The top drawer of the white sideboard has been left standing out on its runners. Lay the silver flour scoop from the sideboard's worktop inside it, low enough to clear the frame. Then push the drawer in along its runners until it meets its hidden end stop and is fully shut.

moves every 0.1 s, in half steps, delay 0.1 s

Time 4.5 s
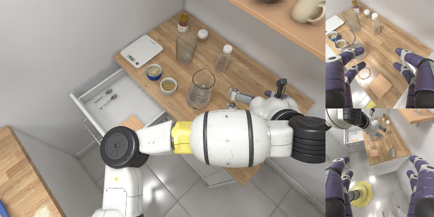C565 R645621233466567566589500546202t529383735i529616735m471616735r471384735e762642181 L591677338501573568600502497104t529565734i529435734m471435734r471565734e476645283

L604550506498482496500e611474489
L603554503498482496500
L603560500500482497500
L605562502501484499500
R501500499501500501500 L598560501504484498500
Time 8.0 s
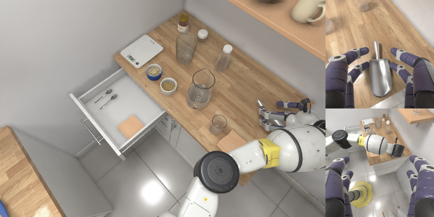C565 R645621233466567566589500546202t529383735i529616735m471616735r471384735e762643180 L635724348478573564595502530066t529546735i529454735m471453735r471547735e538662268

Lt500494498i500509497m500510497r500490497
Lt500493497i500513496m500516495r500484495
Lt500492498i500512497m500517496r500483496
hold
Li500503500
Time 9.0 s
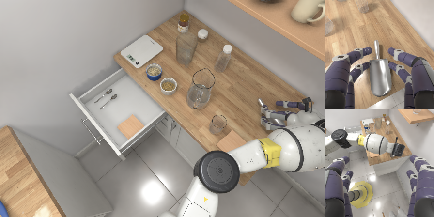C565 R645621233466567566589500546202t529383735i529616735m471616735r471384735e762643180 L635720347478573565595502530055t529540735i529460735m471454736r471546736e538659268

L490452496i500499500m500509499r500491499
L488460495m500510498r500490499
L493478496m500511498r500489498
Lm500512497r500488498
Lm500513497r500488497
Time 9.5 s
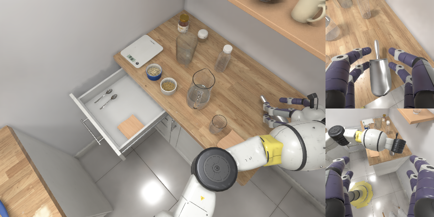C565 R645621233466567566589500546202t529383735i529616735m471616735r471384735e762643180 L633712346479573565596502529057t529541734i529459735m471454736r471546736e535655269

Lm500514497r500487497
Lm500514496r500486496
Lm500515496r500485496
L500498500m500516496
Lm500517496r500484496
L499498499r500483496
Lm500518495
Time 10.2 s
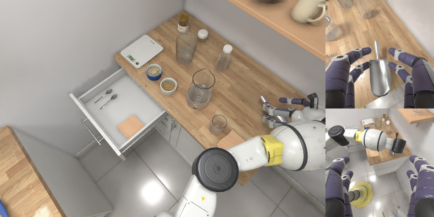C565 R645621233466567566589500546202t529383735i529616735m471616735r471384735e762643180 L633712346478573564595502530057t529541734i529459735m471454735r471545735e535655269

Lm500519495r500482495
Lm500520495r500481495
L496490499500502500500m500520495r500480495
L487474493500504500500m500521495r500479495
L471456490500506500500m500522494
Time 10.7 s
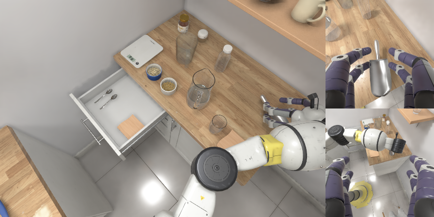C565 R645621233465567566589500546202t529383735i529616735m471616735r471384735e762643180 L631709346479573565596502528057t529541734i529459735m471455735r471545735e533653270

L456440486500508500500r500478494
L443428482499508501500m500523494r500477494e429464527
L433420481497508500500m500524494e419456526
L427418481497508500500r500476494e412430519
L421422482497508503500m500525493r500475493e410408509
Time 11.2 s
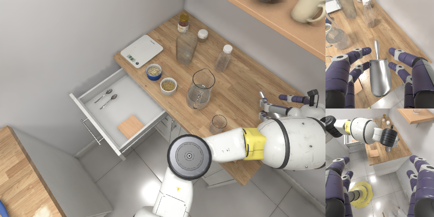C565 R645620233465567566589500546202t529383735i529616735m471616735r471384735e762643180 L617691341486572568598501519057t529541734i529459735m471455735r471545735e511641277

L414424481496508504500m500526493e405406502
L410428482494506503500r500474493e401428501
L409436484493506502500m500527493r500473493e404452501
L406440487494506500500m500528492e399438491
L400444487496506502500m500529492r500472493e393438486
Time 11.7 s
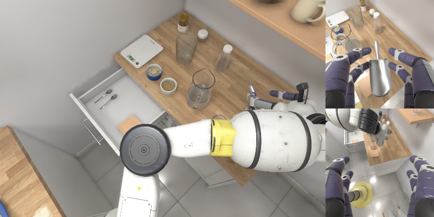C565 R645621233465567566589500546202t529383735i529616735m471616735r471384735e762643180 L593673336492571570600501509057t529541734i529459735m471455735r471545735e482622278

L398448487496506502500r500471492
L395458490493506502500m500530492
L392466496493504502500m500531491r500470492
L389470496496504502500
L389476496496504502500m500532491r500469492
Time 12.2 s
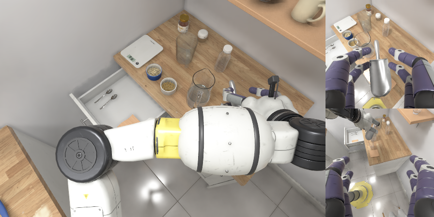C565 R645621233465567566589500546202t529383735i529616735m471616735r471384735e762643180 L565662333498572569600501502057t529541734i529459735m471455735r471545735e450618274

L388484497496504502500r500468491
L385492503496504502500m500533490
L387500504496504502500m500534490r500467491
L384506507496504502500e387524458
L387514510497506500500m500535489r500466490e389528452
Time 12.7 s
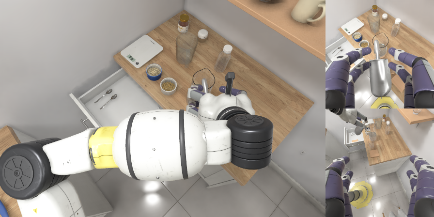C565 R645620233465567566589500546202t529383735i529616735m471616735r471384735e762643180 L536660334503573568600501495057t529541734i529459735m471455735r471545735e419623265

L389518511497506500500m500536489r500465490
L389526514497506500500
L392530517497506500500m500537489r500464490e408560450
L396536521499506501500e412560445
L396544524499506501500m500538488r500463489e417552439
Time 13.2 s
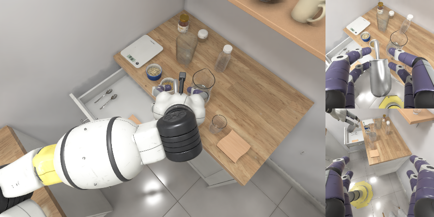C565 R645621233465567566589500546202t529383735i529616735m471616735r471384735e762643180 L507667338508574567599501488057t529541734i529459735m471455735r471545735e391637250

L400548525500506500500m500539488e424544435
L405550526499506499500r500462489
L408558529499506499500m500540487r500462488
L411562532500508500500r500461488
L413566532500508500500m500541487
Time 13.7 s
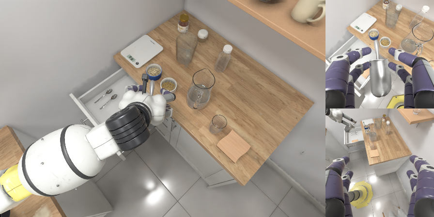C565 R645621233465567566589500546202t529383735i529616735m471616735r471384735e762643180 L482682346513574566598500480057t529541734i529459735m471455735r471545735e372650233

L421566533501508499500r500460488
L422572537501508499500m500542486r500459487
L428576539503508500500m500543486
L432578541501510501500r500458487e476522461
L435580541501510501500m500544485e480516465
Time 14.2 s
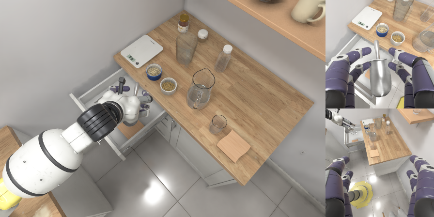C565 R645620233465567566589500546202t529383735i529616735m471616735r471384735e762643180 L464700355518574564596500472057t529541734i529459735m471455735r471545735e364657222

L439580542503510500500r500457486
L445586542501510499500m500545485
L449586546503510500500r500456486
L455590546503510500500m500546484r500456485
L459592547503510500500r500455485
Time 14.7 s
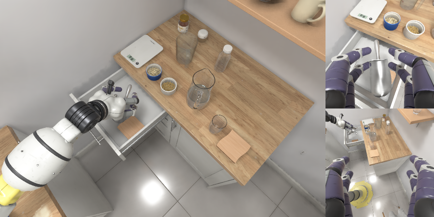C565 R645620233466567566589500546202t529383735i529616735m471616735r471384735e762643181 L448725368526574562592500461057t529541734i529459735m471456735r471545735e361664217

L462594547501510501500
L469594545503510503500m500547483r500454484e514518524
L478592542504508501500e514514524
L484578535503506500500m500548483r500453484e515516525
L490566526501506501500
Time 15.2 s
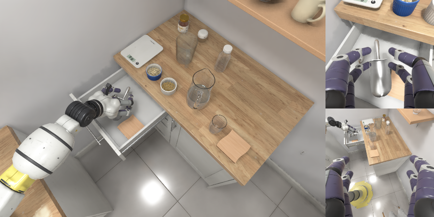C565 R645621233466567566589500546202t529383735i529616735m471616735r471384735e762643180 L440749379532574560588501452057t529541734i529459735m471456735r471545735e365669223

L496548519501504501500m500549482r500452483
L499538513501502501500
L502530510501502501500r500451483
L502526507
L500518503t500513500i500487500m500537486r500463487
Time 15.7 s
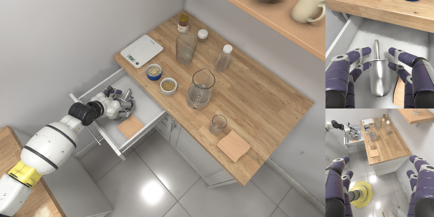C565 R645621233466567566589500546202t529383735i529616735m471616735r471384735e762643181 L439760383534573559586502448057t529541734i529459735m471455735r471544735e367672226

L501506501t500517500i500483500m500530488r500470489
Lt500515500m500528489r500473489
L500500500m500525490r500476490
Li500497500m500523492r500478492
Lm500520493r500481494
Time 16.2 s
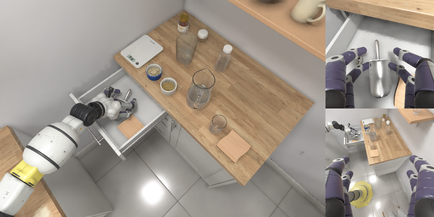C565 R645621233466567566589500546202t529383735i529616735m471616735r471384735e762643181 L439761383534573559586502449090t529558734i529442735m471455732r471545732e368673227

Lm500517495r500483495
Lm500515496r500485496
Lm500512497r500488497
Lm500510498r500490498
Lm500507499r500493499
Lm500505499r500495499
Lm500502500r500497500
Lm500500501r500500501
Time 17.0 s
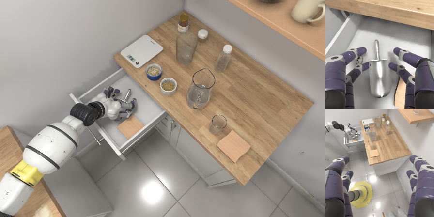C565 R645621233466567566589500546202t529383735i529616735m471616735r471384735e762643181 L439761383534573559586502449091t529558734i529442735m471454732r471546732e368673227

Lm500498501r500502501
Lm500496501r500504501
Lm500494501r500505501
Lm500492501r500507501
Lm500492501r500508501
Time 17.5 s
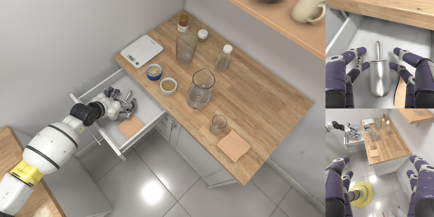C565 R645621233466567566589500546202t529383735i529616735m471616735r471384735e762643181 L439761383534573559586502449091t529558734i529442735m471449734r471551734e368673227

Lm500494501
Lr500504500
Lm500498500
hold
hold
L499476499
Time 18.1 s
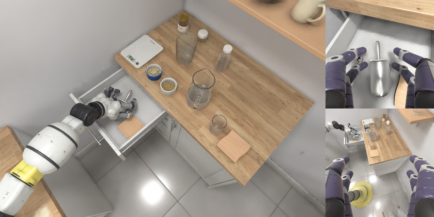C565 R645621233466567566589500546202t529383735i529616735m471616735r471384735e762643181 L439761383534573559586502449091t529559734i529442735m471441735r471558734e368673227

L496452496497500500500t500495500i500505500m500505500r500495500
L481432488494500500500
L464426477494502500500t500495500i500505500m500505500
L448422465494502500500t500495500i500505500m500505500r500495500
L439422454t500495500i500505500m500505500r500495500
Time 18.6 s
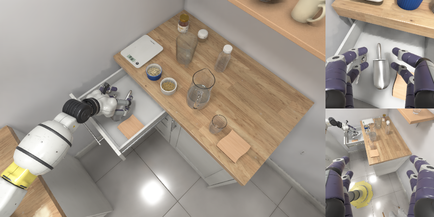C565 R645621233466567566589500546202t529383735i529616735m471616735r471384735e762643180 L434746379533575557586501449081t529554735i529447735m471446735r471554734e363668220

L439424446496500499500t500495500i500506500m500505500r500495500
L438436437494502500500t500495500i500506500m500505500r500495500
L441450426494502500500t500495500i500506500m500505500r500495500
L446460414t500495500i500506500m500505500r500495500
L454476403497500500500t500495500i500506500m500505500r500495500
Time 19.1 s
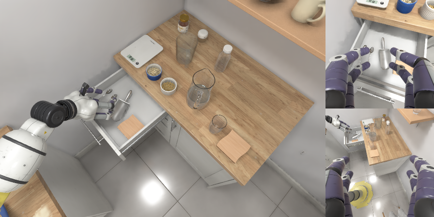C565 R645621233465567566589500546202t529383735i529616735m471616735r471384735e762643180 L418729362533576556586500449065t529546735i529455735m471453735r471547735e354664200

L464494398494500500500t500495500i500506500m500505500r500495500
L473510396t500495500i500506500m500505500r500495500
L479520393t500495500i500506500m500505500r500495500
Re500498500 L485532393t500495500i500506500m500505500r500495500e484498400
L492542394t500495500i500506500m500505500r500495500e488500401
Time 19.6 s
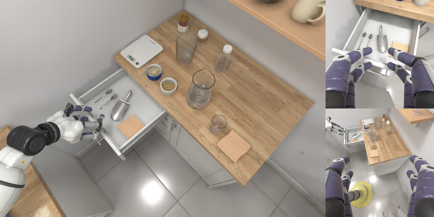C565 R645621233465567566589500546202t529383735i529616735m471616735r471384735e762643180 L409729334531577555586501450048t529538734i529464735m471460735r471539734e348663173

L499548398499500499500t500495500i500506500m500505500r500495500e492498405
L503556399t500495500i500506500m500505500r500495500e497496410
L508562403499500499500t500495500i500506500m500505500r500495500e501494419
L512570413t500495500i500506500m500505500r500495500e502496428
L518580421499500499500t500495500i500506500m500505500r500495500
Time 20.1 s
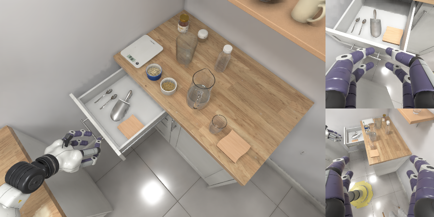C565 R645621233466567566589500546202t529383735i529616735m471616735r471384735e762643180 L410744308530577556587501451031t529530734i529472735m471468735r471532734e347662149

L526584434500498497500t500495500i500506500m500505500r500495500
L532588454501498496500t500495500i500506500m500505500r500495500
L537586475503498497500t500495500i500506500m500505500r500495500
L534572493501498499500t500495500i500506500m500505500r500495500e497508530
L528554505t500496500i500506500m500505500r500495500e496514534
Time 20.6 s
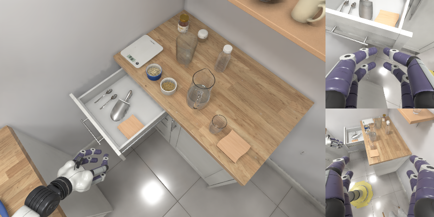C565 R645621233466567566589500546202t529383735i529616735m471616735r471384735e762643180 L418766296531575559588501453015t529522734i529481735m471475735r471525734e347661147

L520534511499498499500t500495500i500506500m500505500r500495500
L515524511499498499500t500496500i500506500m500505500r500495500
L509512505t500496500i500506500m500505500r500495500
Lt500496500m500505500r500495500
Lt500496500m500505500r500495500
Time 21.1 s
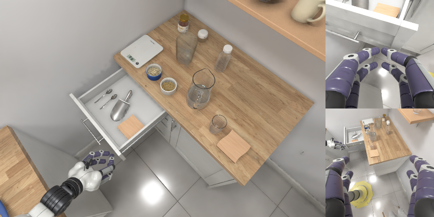C565 R645621233466567566589500546202t529383735i529616735m471616735r471384735e762643180 L422773298531574559589500454000t529515734i529490735m471482735r471518734e347662152

Lt500495500m500505500r500495500
L499500501t500495500i500501499m500505500r500495500
Lm500505500r500495500
L506500505t500497499i500505498m500503499r500497499
L515500514t500496498i500507497m500505498r500496498
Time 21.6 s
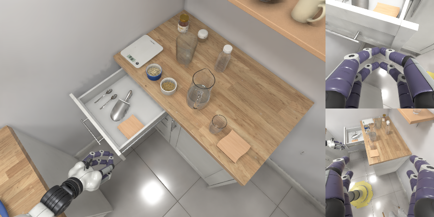C565 R645620233466567566589500546202t529383735i529616735m471616735r471384735e762643180 L422773298531575559589500454000t529511735i529489736m471488735r471512735e347662152

L522500520
L525500523
L529498527
L537498534t500496498i500508496m500507497r500494497
L545498542503498500500
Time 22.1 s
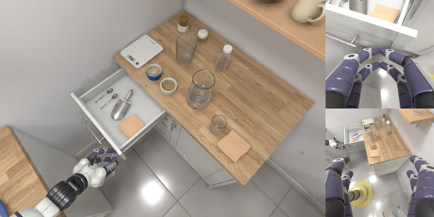C565 R645620233466567566589500546202t529383735i529616735m471616735r471384735e762643181 L428773303531575559589499454000t529510734i529489735m471489735r471511734e347664162

L554498550t501492496i500514494m500512495r500488495
L560498556t501497499i500506498m500505498r500496499
L565500560t501497498i500507497r500495498
L566500561504498498500t501499499i500504498m500502499r500498499
L566500561t500500499
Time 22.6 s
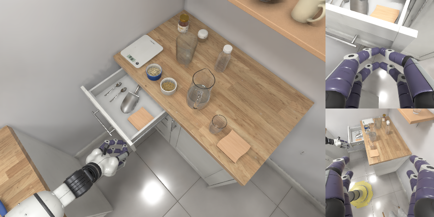C565 R645620233466567566589500546202t529383735i529616735m471616735r471384735e762643180 L443773317530574560589500455000t529510734i529489735m471489734r471511734e349667183

L566498558504498498500
L567498560504498498500t500498499i500506498m500505498r500495498
L567500560t501494497i500512495m500511495r500489495e527502588
L566500561506500497500t501491496i500515493m500515493r500485493
L565498560507500498500t501494497i500512495m500511495r500489495
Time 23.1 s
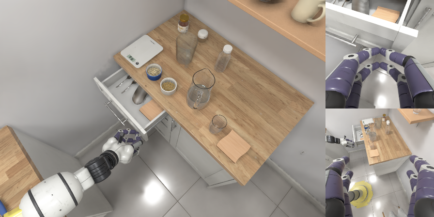C565 R645620233466567566589500546202t529383735i529616735m471616735r471384735e762642181 L459774332530572562590500457000t529510733i529489734m471490734r471511734e356668206

L566502558507498498500t501500500i500503499m500502499r500498499
L564500557507498498500t501502500i500501499m500501499r500499499
L565500560508498497500m500500499r500500499
L564500557508500497500t500501500m500501499r500499499
L564500557508500497500t500497499i500507497m500507497r500493497
